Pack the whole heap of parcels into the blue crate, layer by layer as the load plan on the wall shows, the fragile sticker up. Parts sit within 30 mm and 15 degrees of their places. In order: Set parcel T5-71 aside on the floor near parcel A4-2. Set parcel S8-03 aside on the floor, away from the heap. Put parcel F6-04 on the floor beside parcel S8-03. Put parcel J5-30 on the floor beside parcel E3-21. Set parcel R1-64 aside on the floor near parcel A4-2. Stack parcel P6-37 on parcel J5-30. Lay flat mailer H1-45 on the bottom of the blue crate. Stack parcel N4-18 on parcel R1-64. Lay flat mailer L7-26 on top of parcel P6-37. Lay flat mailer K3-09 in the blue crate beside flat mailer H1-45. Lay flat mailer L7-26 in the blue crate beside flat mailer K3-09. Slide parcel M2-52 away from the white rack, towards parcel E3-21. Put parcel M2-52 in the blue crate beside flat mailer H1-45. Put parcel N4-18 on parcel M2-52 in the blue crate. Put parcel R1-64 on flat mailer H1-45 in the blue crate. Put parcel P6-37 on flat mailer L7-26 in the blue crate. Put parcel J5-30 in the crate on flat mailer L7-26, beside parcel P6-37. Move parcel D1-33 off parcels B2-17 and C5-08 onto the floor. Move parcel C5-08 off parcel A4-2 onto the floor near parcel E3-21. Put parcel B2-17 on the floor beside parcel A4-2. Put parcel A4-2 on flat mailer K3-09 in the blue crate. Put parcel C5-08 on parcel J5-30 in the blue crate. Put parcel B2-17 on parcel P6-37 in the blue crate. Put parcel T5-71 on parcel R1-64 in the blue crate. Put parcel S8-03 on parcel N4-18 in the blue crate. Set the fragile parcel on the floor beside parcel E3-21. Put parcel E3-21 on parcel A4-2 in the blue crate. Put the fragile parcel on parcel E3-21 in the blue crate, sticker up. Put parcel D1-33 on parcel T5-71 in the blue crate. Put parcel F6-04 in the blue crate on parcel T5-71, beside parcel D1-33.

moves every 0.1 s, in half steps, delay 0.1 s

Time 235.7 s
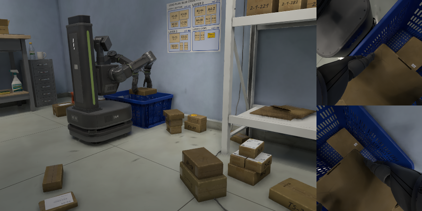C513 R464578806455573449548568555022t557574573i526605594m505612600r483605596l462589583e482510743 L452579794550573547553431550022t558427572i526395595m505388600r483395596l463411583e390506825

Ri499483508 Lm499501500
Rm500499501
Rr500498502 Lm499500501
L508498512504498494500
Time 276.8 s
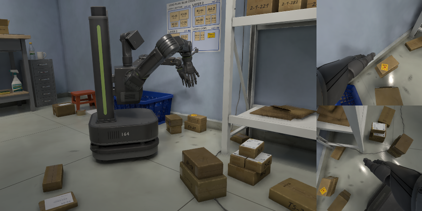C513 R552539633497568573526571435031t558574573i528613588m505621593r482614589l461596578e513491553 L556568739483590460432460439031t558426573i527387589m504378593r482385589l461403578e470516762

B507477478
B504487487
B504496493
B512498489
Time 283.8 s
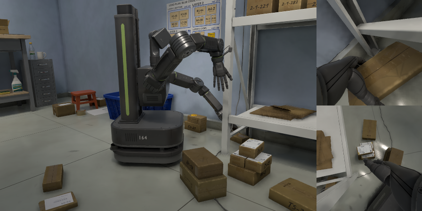C513 R590539585519568571505571430031t558574573i528613588m505621593r482614589l461596578e528491517 L641660679498598479412488454080t513519599i517404600m504402601r490405599l476407582e572563704

Lt500505496m500513502r500511502l500499499
L499502498i500500499m500512501r500506500
Li500498499m500506501r500505500
Lt499499500i500498499m500500501r499500500l500499500
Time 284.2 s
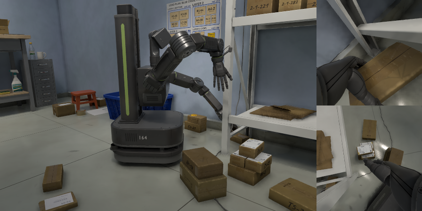C513 R590539585519568571505571430031t558574573i528613588m505621593r482614589l461596578e528491517 L641660679498598480412489454080t514523596i518410603m504417605r490417602l477410584e572563704

Lt499491504i500504501m500501500r500501500l500503502
Lt500483507i500508503m500503500
Li500509503m500506500r500503501l500502501
Lt500492504i500503501m500505500r500504501
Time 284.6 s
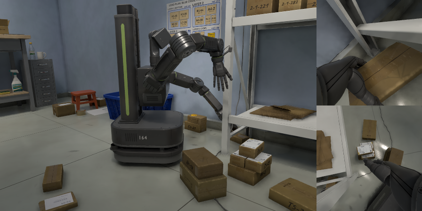C513 R590539585519568571505571430031t558574573i528613588m505621593r482614589l461596578e528491517 L641660679498598479412488455080t513521597i518413604m504416605r489417602l477411585e572563704

Li500501500
Lr500503500l500498499
Lr500502500
hold
Lr500503500l500502501
Lt499493503
L498500501
L492500503l500499499
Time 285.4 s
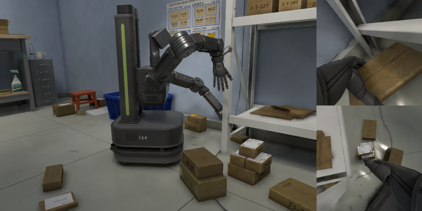C513 R590539585519568571505571430031t558574573i528613588m505621593r482614589l461596578e528491517 L641660679497598479412488455080t513522596i518414604m504417605r489417602l477412585e572563704

L483500506500502500500l500498499
L465502510500504500500
L448502513500506500500
L434500516501506497500l500502501
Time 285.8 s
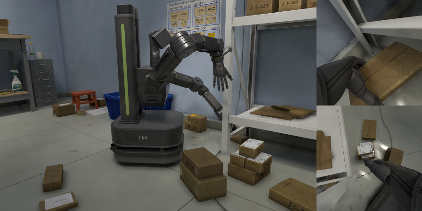C513 R590539585519568571505571430031t558574573i528613588m505621593r482614589l461596578e528491517 L639660680497598479411488456080t514522596i518413604m503416605r489417602l477410584e572563705

L426500519501508497500t497493504
L420500519499508498500
L417500517500512500500t496496502i500499500m500504500l500499499
L411500513500518500500
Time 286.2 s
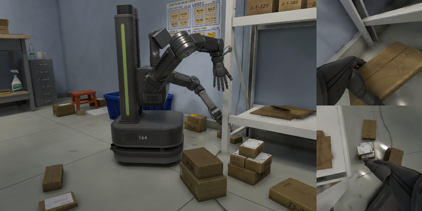C513 R590539585519568571505571430031t558574573i528613588m505621593r482614589l461596578e528491517 L628660683497598480410488459080t515521597i518413604m503416605r489417602l477412585e567561714

L408500508500526500500
L400500504500536500500t497495503i500503501l500499499e439500563
L396500499500542500500t498493503m501504501e431506563
L393500496500546500500m501505501r501503501e416516564
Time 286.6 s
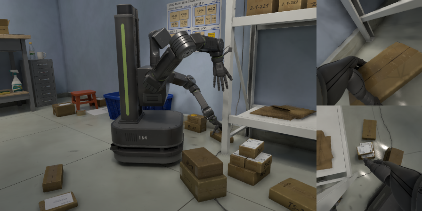C513 R590539585519568571505571430031t558574573i528613588m505621593r482614589l461596578e528491517 L614660684494598480405488471080t513522597i517412604m503416605r489417602l477410584e560560723

L392500494498548501500t498491504i500503501e401528563
L392500494500550500500i500504501m500506500r501504501e391536558
L394500498499550498500t499490505e391530552
L396498499499550498500t499490504i500505501m500507500l500500501e403518543
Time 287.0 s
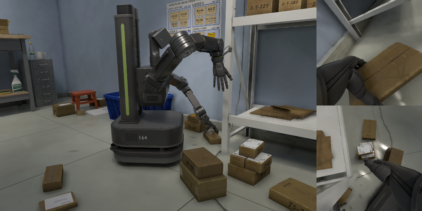C513 R590539585519568571505571430031t558574573i528613588m505621593r482614589l461596578e528491517 L597660682488598482401487496080t513521597i518414605m504416606r490417602l477410584e546563733

L403498501499546498500t499489504m500507500e418506534
L420498500499538498500t499488505i500505502m500508500r500505501e439500525
L441498499499528498500i500506502m500510500l500502501e457498517
L464498499
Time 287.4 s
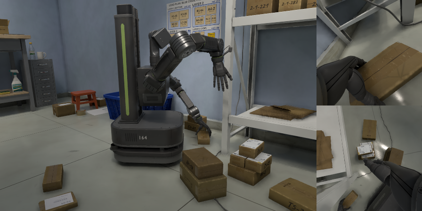C513 R590539585519568571505571430031t558574573i528613588m505621593r482614589l461596578e528491517 L583659682485598485402488519080t514518599i518413605m504417605r490417602l477410584e533565739

L481498500500508500500
hold
Lm500508500r500503500l500499499
hold
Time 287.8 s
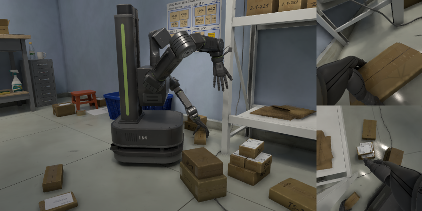C513 R590539585519568571505571430031t558574573i528613588m505621593r482614589l461596578e528491517 L580659682485598486404488524080t513520598i518415605m503418606r489418603l477411585e530565740

hold
Lt499495502i500503500m500504500r500502500
Lt501500500i500501500m501500500r500500501l500501501
Lt500501500i500498500m500499500r500499500l500499500
Lt500501499m500499500r500499500l500499499
Lt500501499i500498500m500498500r500498500l500498498
hold
Lt500503498i500495497m500492499r500492499l500493495
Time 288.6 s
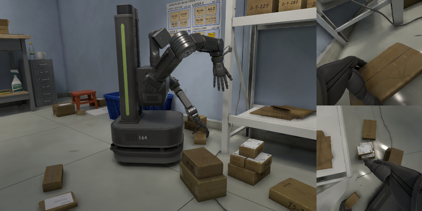C513 R590539585519568571505571430031t558574573i528613588m505621593r482614589l461596578e528491517 L580659682485598486404488524080t514524595i518411604m504416606r489416603l477410584e530565740

L500500500t499505496i500488493m500487495r500488496l500493495
Lt499506494i500485489m500488494r500486493
Lt499504496i500490493m500490494
Li500496496r500494496l500499499
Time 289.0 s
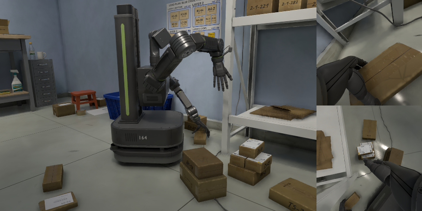C513 R590539585519568571505571430031t558574573i528613588m505621593r482614589l461596578e528491517 L580659682485598486404488524080t513529591i518402600m504404602r489404599l477402578e530565740

Lt500499501i500500499
Lt500498502i500501501
Lt500497503
Lt500496504
Lt500496503
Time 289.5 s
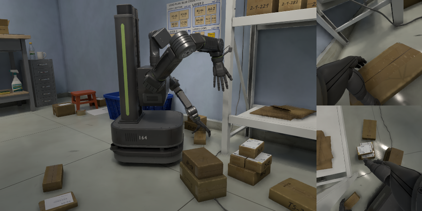C513 R590539585519568571505571430031t558574573i528613588m505621593r482614589l461596578e528491517 L580659682485598486404488524080t513525595i518399597m504398598r489398595l476402577e530565740

Lt500496503
Lt500497502
Lt500502498i500496496m500496496r500495496l499496496
Lt500504497
Li500496497
Lt500501499m500498499
Lt500502498i500497498m500497498r501497498l499498497
Lm500497498
L500492500501502502500t500502498i500497498m500497498r500497498l499498497
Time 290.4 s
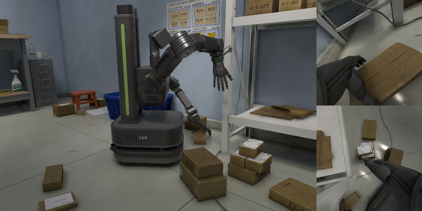C513 R590539585519568571505571430031t558574573i528613588m505621593r482614589l461596578e528491517 L580659682485598486404488524080t513528592i518394593m503394594r489393591l475397573e530565740

L500480500502502506500
L502462499504502511500t500502498i500498498m500498498r500498498l499497497
L502448499506500519500
L504438499508498525500l499498497
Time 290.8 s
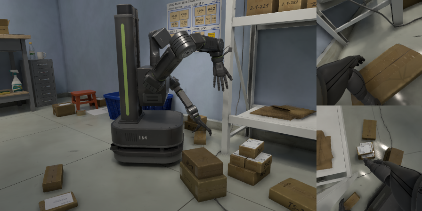C513 R590539585519568571505571430031t558574573i528613588m505621593r482614589l461596578e528491517 L580657682482598487404486524080t513530590i518391591m503391592r489390589l475397572e530563741

L503438497508496531500
L504436499510494537500
L504436499511492540500
L503434497512490542500
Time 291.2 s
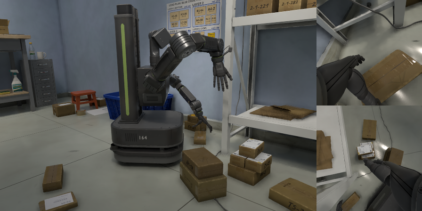C513 R590539585519568571505571430031t558574573i528613588m505621593r482614589l461596578e528491517 L580648683469595491407471521080t513531589i518390590m503390591r490389588l474395570e533559741

L503434497513490544500l500500501
L503434497511488545500
L504436499510488543500l500499500
L503444497508490537500
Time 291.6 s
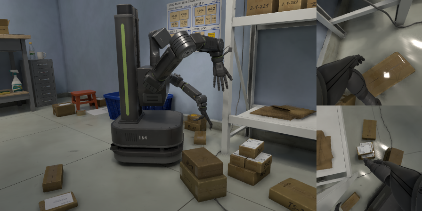C513 R590539585519568571505571430031t558574573i528613588m505621593r482614589l461596578e528491517 L580638683449586494415450513080t513531589i518390590m503390591r490389588l474395570e537557740

L502456499506492530500
L501470497504494520500
hold
L500492500
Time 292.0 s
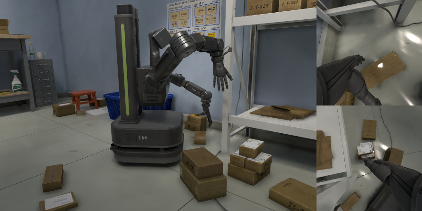C513 R590539585519568571505571430031t558574573i528613588m505621593r482614589l461596578e528491517 L580631682435575494424435507080t513531589i518390590m503390591r490389588l474395571e541557738

hold
Ll500499499
hold
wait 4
L501500502
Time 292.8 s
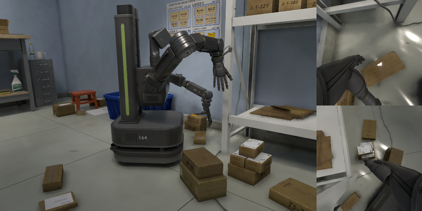C513 R590539585519568571505571430031t558574573i528613588m505621593r482614589l461596578e528491517 L580630682433574494426434506080t513531589i518390590m503390591r490389588l474395569e541557738

hold
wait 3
Lt510492506i501497499m500498500
Lt537467511i505493495m500493500r498497499l499500500
Lt551434501i509490491m501485496r496493497l495500500
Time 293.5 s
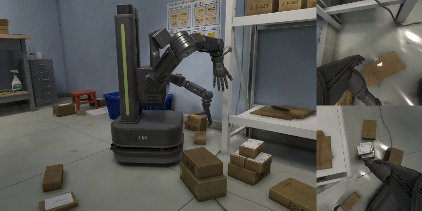C513 R590539585519568571505571430031t558574573i528613588m505621593r482614589l461596578e528491517 L580630683433574494426434506080t515530590i518389589m503389591r490389588l474395569e541557738

Lt538412481i509491490m501483493r493489493l489501500
Lt514428475i506494494m501489495r493491492l487501499
Lt494457482i503497497
Lt492485494m500498498l494500498
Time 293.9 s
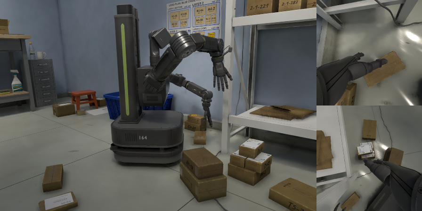C513 R590539585519568571505571430031t558574573i528613588m505621593r482614589l461596578e528491517 L580630683433574494426434506059t569446581i528378579m504370584r483378581l464396571e541557738

Lt494492497r499499499
L499494498t496495497
L499474498t497496498
R499500498500498500500 L499452496500498500500r500500501
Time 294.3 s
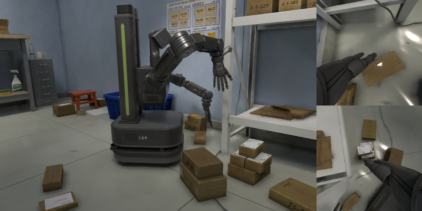C513 R590539585519568571505571430031t558574573i528613588m505621593r482614589l461596578e528491517 L580630683433574494426434506043t559428574i529377578m504368582r481376578l459397570e541557738

R497508499 L500438487500494500500
R496520499498496501500 L503436472500488500500e511476501
R493540504499498503500 L507450447501476502500i500501501m500501501r500501501l500499499e530484488
R491560510499498504500 L511466427501466502500t498499499i500502502m500502502r500501501l501500500e547488476
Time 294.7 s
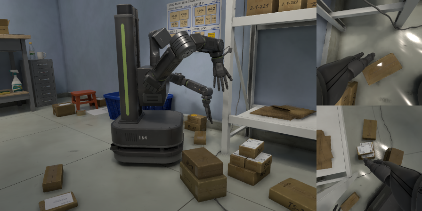C513 R590540585519568571506571430031t558574573i528613588m505621593r482614589l461596578e528492516 L580622681434574493425434504041t558426573i529377578m504368582r481376580l459397570e541554739

R487574513 L514480411501458504500t497498499i500503503m500503504r500502502l500501501e559490468
R486582515502500506500 L517484406501452504500t497497499i499504504m500504505r500501501e563490462
R484586516502500506500 L517488408501450504500t496497499i499505506m500505505l500503503e566486457
R484586516500500506500 L518488410501450504500t496497499i499505505m500503503e565480455
